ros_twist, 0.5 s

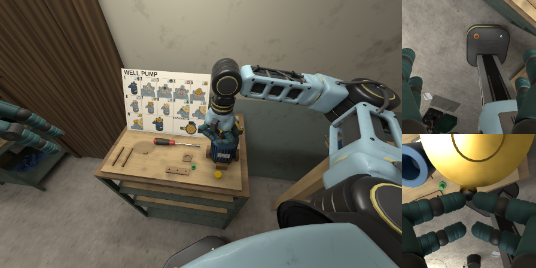R 385 -212 1006, 0 0 -100, -81 -59 0, 5, tips 19 -10 109, 19 11 109, -19 10 109, -19 -11 109. L 362 196 1205, 0 0 -100, 0 -100 0, 112, tips 19 66 131, 19 -66 131, -19 -66 131, -19 66 131. Base. Head -24 49. Camera 124 -32 1391, 60 -27 -75, -41 -91 0

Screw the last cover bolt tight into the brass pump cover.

right_twist: {linear: {x: 0.022, y: 0.006, z: -0.002}, angular: {x: 0.00, y: 0.00, z: -1.24}}
right_gripper: {position: 0.000}
right_thumb: {thumb_x: 0.000, thumb_y: 0.007, thumb_z: -0.005}
right_index: {index_x: 0.000, index_y: -0.008, index_z: -0.005}
right_middle: {middle_x: 0.000, middle_y: -0.007, middle_z: -0.005}
right_ring: {ring_x: 0.000, ring_y: 0.008, ring_z: -0.005}
left_twist: {linear: {x: 0.000, y: 0.000, z: 0.000}, angular: {x: 0.00, y: 0.00, z: 0.00}}
left_gripper: {position: 0.112}
left_thumb: {thumb_x: 0.000, thumb_y: 0.000, thumb_z: 0.000}
left_index: {index_x: 0.000, index_y: 0.000, index_z: 0.000}
left_middle: {middle_x: 0.000, middle_y: 0.000, middle_z: 0.000}
left_ring: {ring_x: 0.000, ring_y: 0.000, ring_z: 0.000}
cmd_vel: {linear: {x: 0.000, y: 0.000}, angular: {z: 0.000}}
head: {pan: 0.00, tilt: 0.00}
